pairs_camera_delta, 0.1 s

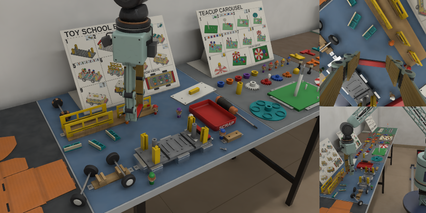R -76 -1 865, -3 84 54, 19 -52 83, 71. Base. Camera 579, 2 -84 -54

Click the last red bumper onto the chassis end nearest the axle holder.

position x=+10 y=+26 z=-47 rotation rx=+0.3 ry=-13.6 rz=-9.4 grip=-8 | base forward=+0 left=+0 turn_left=+0.0
